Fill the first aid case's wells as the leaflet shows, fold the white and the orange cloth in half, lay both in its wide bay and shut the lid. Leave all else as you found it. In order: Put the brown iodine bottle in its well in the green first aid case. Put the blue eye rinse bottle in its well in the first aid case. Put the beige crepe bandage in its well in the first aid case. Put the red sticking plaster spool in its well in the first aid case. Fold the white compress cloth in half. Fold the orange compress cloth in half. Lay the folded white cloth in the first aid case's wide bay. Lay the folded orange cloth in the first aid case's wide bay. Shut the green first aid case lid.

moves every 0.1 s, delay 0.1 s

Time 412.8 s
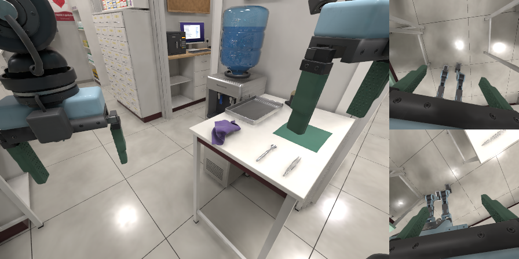C532 R550527301500600500593500536110e617485266 L457550303500600501593500536110e402510252 E479532

B527501537
B522501530
B517500523
B512500515
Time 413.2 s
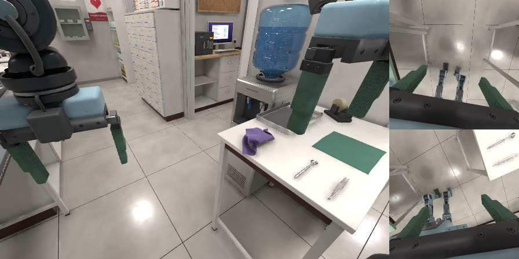C532 R550527301500600500593500536110e617485266 L457550303500600501593500536110e402510252 E479532

B506500507
hold
hold
hold
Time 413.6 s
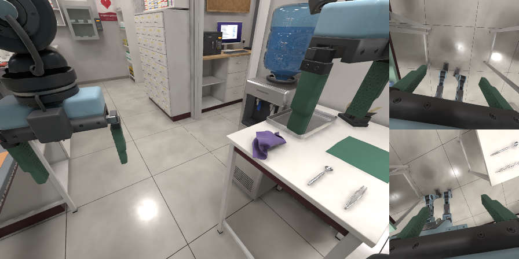C532 R550527301500600500593500536110e617485266 L457550303500600501593500536110e402510252 E479532

hold
hold
hold
hold
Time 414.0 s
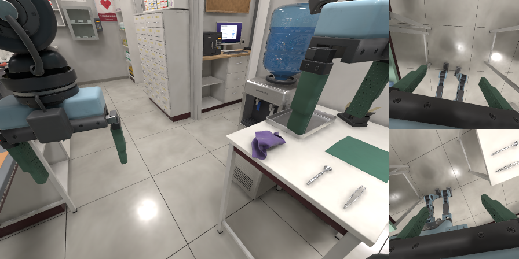C532 R550527301500600500593500536110e617485266 L457550303500600501593500536110e402510252 E479532

hold
B504499501
B510498504
B517497507
B524497510
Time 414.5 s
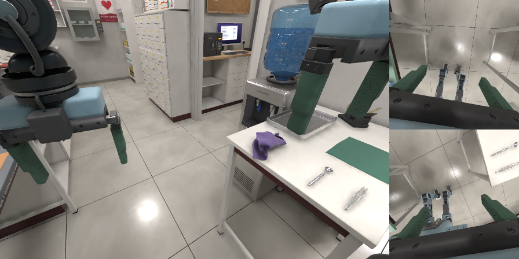C532 R550527301500600500593500536110e617485267 L457550304500600501593500536110e401510253 E479532

B530496512
B536494514
B541493516
B546493518
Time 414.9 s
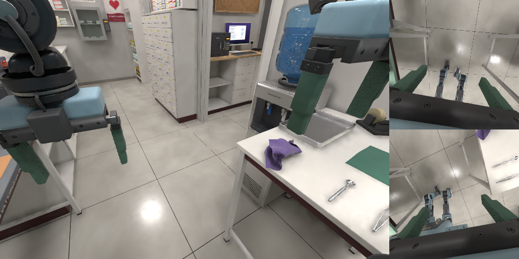C532 R550527301500600500593500536110e617485266 L457550303500600501593500536110e402510252 E479532

B551493520
B556492522
B560491524
B563491525
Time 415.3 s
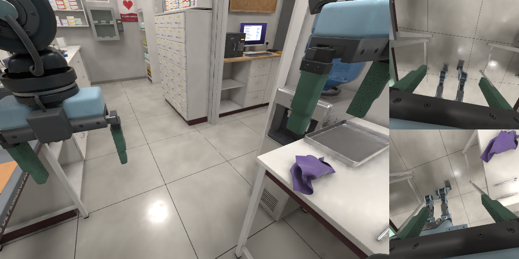C532 R550527301500600500593500536110e617485266 L457550303500600501593500536110e402510252 E479532

B566491526
B568491527
B569490528
B570490528
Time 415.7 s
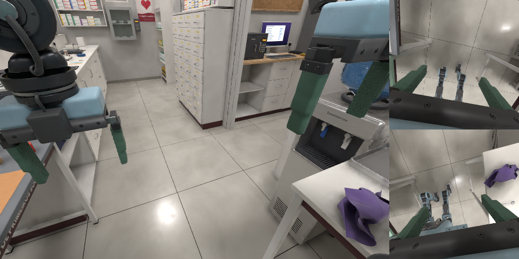C532 R550527301500600500593500536110e617485266 L457550303500600501593500536110e401510252 E479532

B571490528
B571490528
B569490528
B568490527
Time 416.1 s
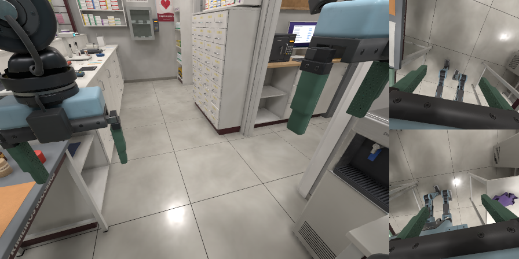C532 R550527301500600500593500536110e617485266 L457550303500600501593500536110e401510252 E479532

B565491526
B563491524
B559491523
B555492522
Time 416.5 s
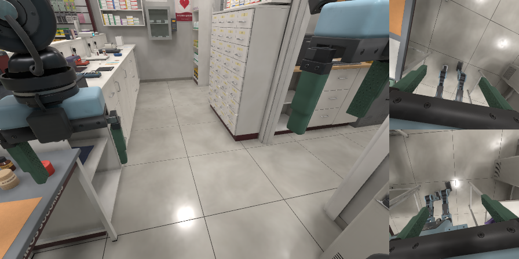C532 R550527301500600500593500536110e617485266 L457550303500600501593500536110e402510252 E479532

B551493521
B546493518
B541494516
B535495514
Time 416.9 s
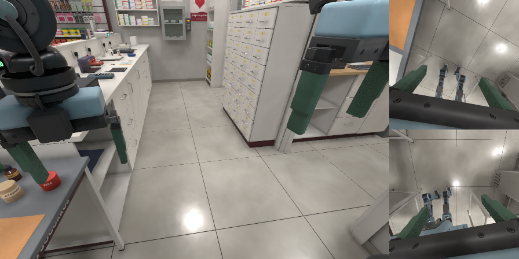C532 R550527301500600500593500536110e617485266 L457550303500600501593500536110e402510252 E479532

B529495512
B522496509
B516497506
B510499504
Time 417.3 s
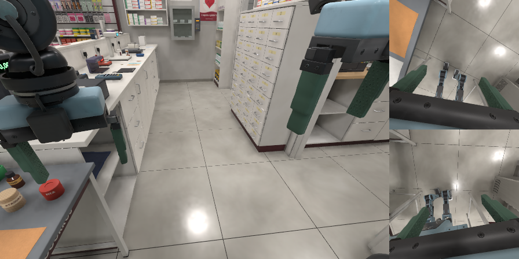C532 R550527301500600500593500536110e617485266 L457550303500600500593500536110e402510252 E479532

hold
B502499505
B504497511
B507496519
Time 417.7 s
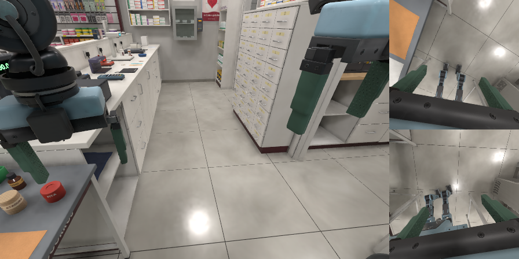C532 R550527301500600500593500536110e617485266 L457550303500600501593500536110e402510252 E479532

B510495527
B513494535
B515493542
B517491549
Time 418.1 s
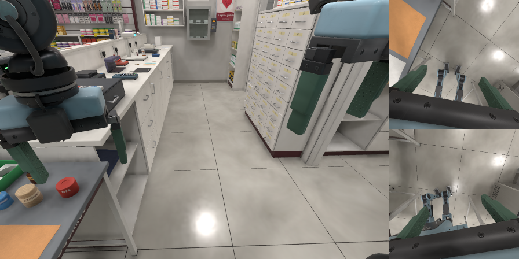C532 R550527301500600500593500536110e617485266 L457550303500600501593500536110e402510252 E479532

B519490555
B521490560
B523489564
B525488569
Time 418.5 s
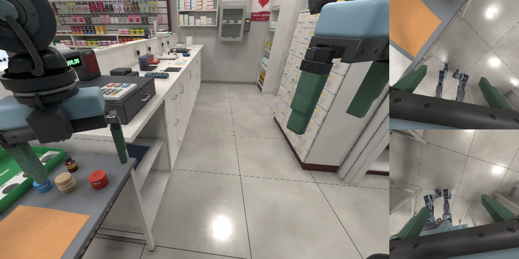C532 R550527301500600500593500536110e617485266 L457550303500600501593500536110e401510252 E479532

B527488573
B528488577
B528487579
B528487581
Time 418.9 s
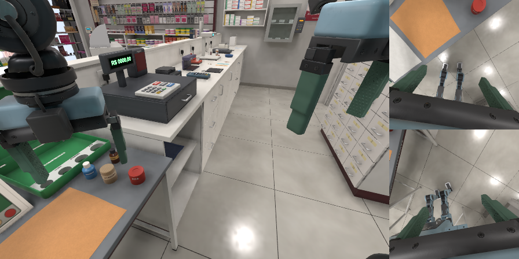C532 R550527301500600500593500536110e617485266 L457550303500600501593500536110e401510252 E479532

B529487582
B530487582
B529487581
B529487580
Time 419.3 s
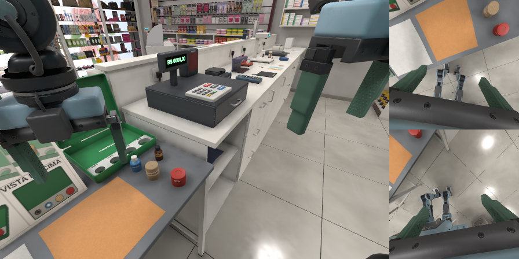C532 R550527301500600500593500536110e617485266 L457550303500600501593500536110e401510252 E479532

B528487578
B527487575
B525488571
B524489568
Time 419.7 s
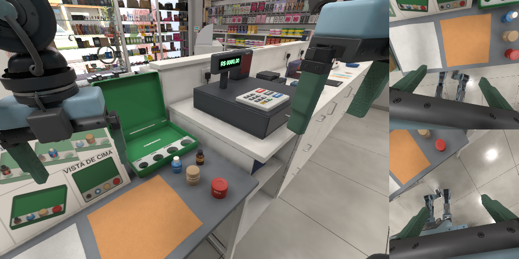C532 R550527301500600500593500536110e617485266 L457550303500600501593500536110e401510252 E479532

B522489563
B520490557
B518491551
B516492545
